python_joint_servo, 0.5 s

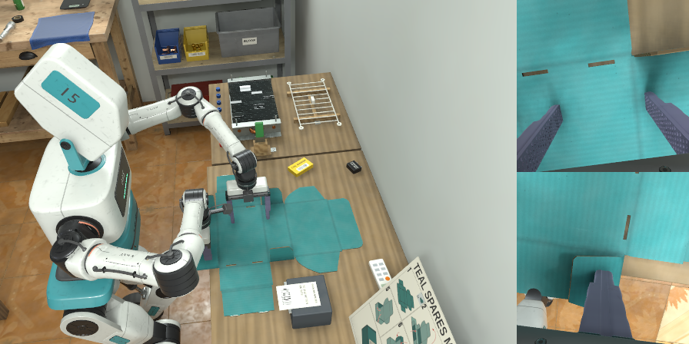R joints 106 31 -109 121 -83 74 -92, 350 -98 36, 0 0 -100, -1 -100 0, 0. L joints 98 16 -107 82 -80 77 -28, 499 59 15, 0 0 -100, 100 -1 0, 110. Torso joints 280. Base. Camera 468 -977 1212, 5 72 -69, 99 -12 -5
right.servo_j([1.856, 0.544, -1.906, 2.120, -1.456, 1.290, -1.608])
right.gripper.move(0.000)
left.servo_j([1.704, 0.285, -1.866, 1.425, -1.403, 1.341, -0.482])
left.gripper.move(0.110)
torso.move(0.280)
base.move(0.000, 0.000, 0.000)

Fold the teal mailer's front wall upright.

right.servo_j([2.044, 0.643, -1.856, 2.158, -1.219, 1.403, -1.251])
right.gripper.move(0.040)
left.servo_j([1.684, 0.280, -1.878, 1.418, -1.415, 1.323, -0.482])
torso.move(0.279)
